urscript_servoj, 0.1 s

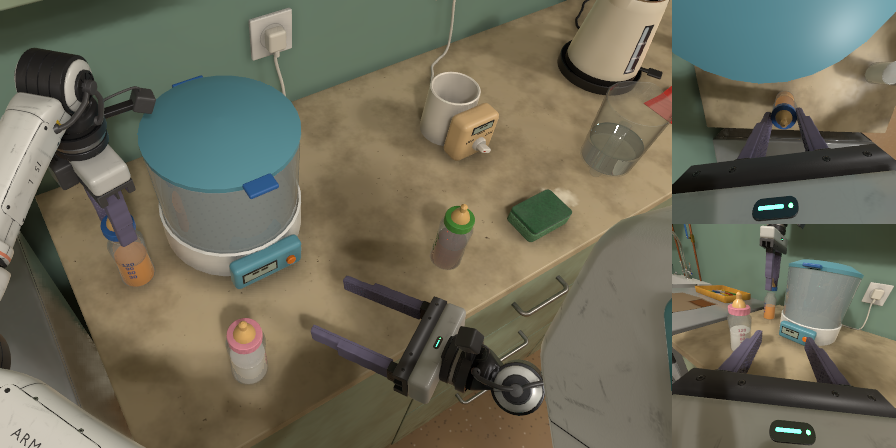R joints 84 9 -118 104 -41 -30 -55, 399 240 91, 28 94 -18, 96 -28 0, 80. L joints 96 78 -83 76 -92 102 143, 427 573 134, 1 0 -100, -57 -82 -1, 45. Torso joints 352. Camera 15 193 809, 59 9 -80, 23 -97 6
servoj([1.4615, 0.1510, -2.0556, 1.8189, -0.7105, -0.5180, -0.9636]) # right
rq_move(96) # right
servoj([1.6693, 1.3583, -1.4436, 1.3197, -1.6085, 1.7859, 2.4953]) # left
rq_move(166) # left
set_torso([0.352])

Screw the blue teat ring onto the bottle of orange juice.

servoj([1.6605, 1.3609, -1.4459, 1.3227, -1.6071, 1.7753, 2.4948]) # left
rq_move(185) # left
